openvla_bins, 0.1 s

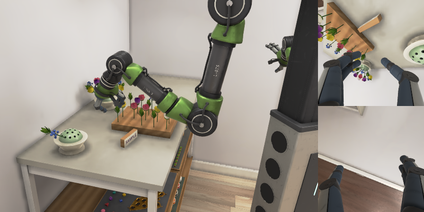R 623 -261 1470, -6 -18 98, -36 -92 -19, 126, tips 0 -75 146, 12 74 147, -12 74 147. L -194 1 1100, 1 53 85, -86 43 -26, 46, tips 0 32 146, 12 -31 147, -12 -31 147. Base. Camera 1471, 3 -92 -39

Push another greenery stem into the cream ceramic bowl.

128 128 128 128 128 128 255 128 128 128 128 128 128 128 128 128 142 125 140 121 128 129 93 128 128 128 128 128 128 128 128 128 128 128 128
